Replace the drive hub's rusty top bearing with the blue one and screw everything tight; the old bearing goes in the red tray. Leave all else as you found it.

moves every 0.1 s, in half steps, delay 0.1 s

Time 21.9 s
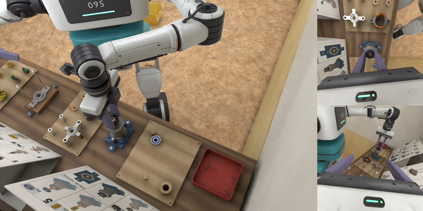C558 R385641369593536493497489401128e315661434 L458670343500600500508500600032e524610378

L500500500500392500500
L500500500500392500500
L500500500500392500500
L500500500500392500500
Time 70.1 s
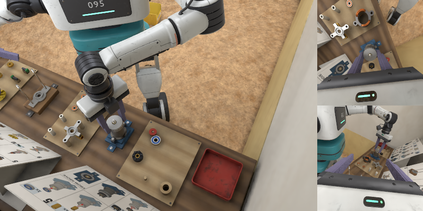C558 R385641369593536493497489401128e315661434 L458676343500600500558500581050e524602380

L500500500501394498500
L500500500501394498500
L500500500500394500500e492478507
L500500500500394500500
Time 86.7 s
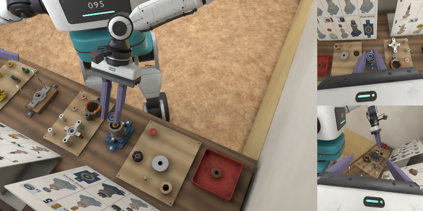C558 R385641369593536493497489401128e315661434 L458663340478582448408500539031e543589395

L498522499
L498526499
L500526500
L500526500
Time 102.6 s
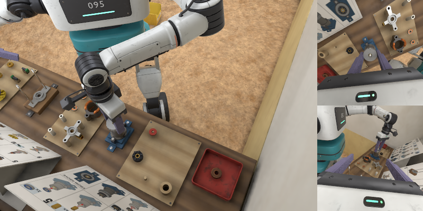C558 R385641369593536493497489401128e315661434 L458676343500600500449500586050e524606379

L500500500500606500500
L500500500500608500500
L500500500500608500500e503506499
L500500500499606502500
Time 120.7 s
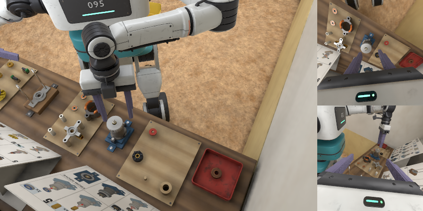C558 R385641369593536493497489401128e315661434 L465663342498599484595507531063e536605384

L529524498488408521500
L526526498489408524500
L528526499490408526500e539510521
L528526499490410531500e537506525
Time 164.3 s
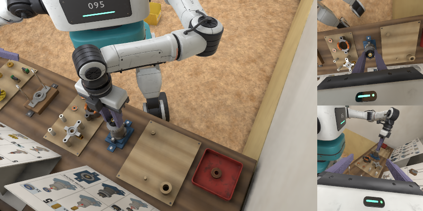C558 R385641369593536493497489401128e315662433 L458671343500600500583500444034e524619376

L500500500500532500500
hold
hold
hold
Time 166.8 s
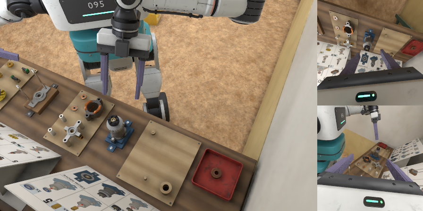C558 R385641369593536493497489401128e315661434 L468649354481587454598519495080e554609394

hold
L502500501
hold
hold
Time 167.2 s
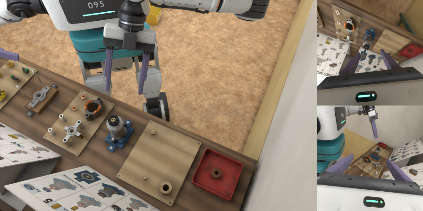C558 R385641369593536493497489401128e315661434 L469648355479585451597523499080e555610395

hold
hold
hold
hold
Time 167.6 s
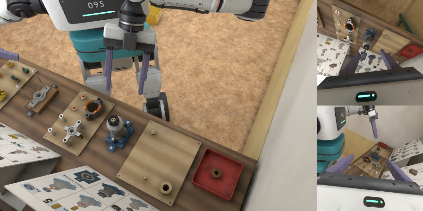C558 R385641369593536493497489401128e315661434 L469648355479585451597523499080e555610395

hold
hold
hold
hold
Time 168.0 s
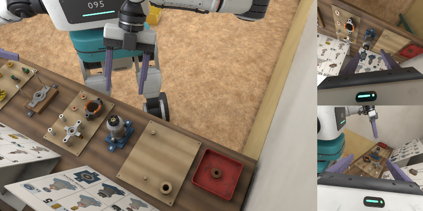C558 R385641369593536493497489401128e315661434 L469648355480585451597523499080e555610395

done
